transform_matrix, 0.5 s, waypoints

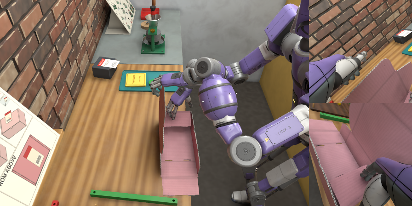R 487 -77 872, -12 -9 -99, 81 57 -15, 92, tips 15 -7 124, 21 101 125, 4 99 126, -12 102 122. L 561 32 1068, 20 -5 -98, -95 24 -21, 0, tips 64 -95 80, 23 -81 105, 4 -84 111, -14 -78 106. Base. Camera 566 803 1752, 4 -73 -69, -100 -5 -1
right matrix: -0.574 0.810 -0.121 0.487 0.819 0.567 -0.090 -0.077 -0.005 -0.151 -0.989 0.872; gripper: 0.092; thumb: 0.015 -0.007 0.124; index: 0.021 0.101 0.125; middle: 0.004 0.099 0.126; ring: -0.012 0.102 0.122
left matrix: -0.248 -0.948 0.200 0.561 -0.969 0.242 -0.052 0.032 0.001 -0.207 -0.978 1.068; gripper: 0.000; thumb: 0.064 -0.095 0.080; index: 0.023 -0.081 0.105; middle: 0.004 -0.084 0.111; ring: -0.014 -0.078 0.106
base: 0.000 0.000 0.000

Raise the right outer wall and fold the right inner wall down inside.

right matrix: -0.742 0.662 -0.105 0.490 0.670 0.733 -0.118 -0.089 -0.001 -0.158 -0.988 0.870; thumb: 0.015 -0.008 0.124; index: 0.021 0.102 0.125; middle: 0.005 0.099 0.126
left matrix: -0.484 -0.867 0.122 0.489 -0.875 0.484 -0.030 0.080 -0.033 -0.121 -0.992 1.077; thumb: 0.065 -0.096 0.080; index: 0.024 -0.080 0.105
base: 0.001 0.000 0.000
